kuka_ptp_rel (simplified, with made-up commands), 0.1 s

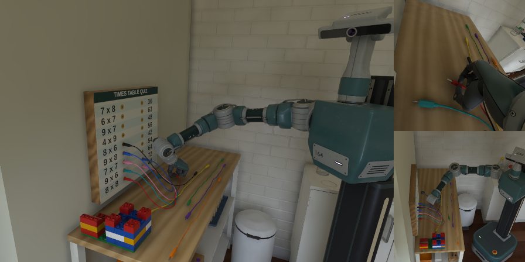R joints 78 51 -101 68 -104 104 2, 499 -446 8, 9 -23 -97, -93 -37 0, 0, tips 18 37 105, 20 57 107, 6 45 63, -10 42 56, -22 42 51. Torso joints 590. Base. Camera 667 543 511, -24 -93 -26, -97 24 5

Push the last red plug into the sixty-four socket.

PTP_REL {A1 1.54, A2 2.63, A3 0.54, A4 5.71, A5 -0.29, A6 0.97, A7 1.47}
SET_thumb({thumb_x 0.0, thumb_y -4.9, thumb_z 1.8})
SET_index({index_x -0.9, index_y 4.1, index_z 2.3})
SET_ring({ring_x 0.4, ring_y 0.9, ring_z -0.7})
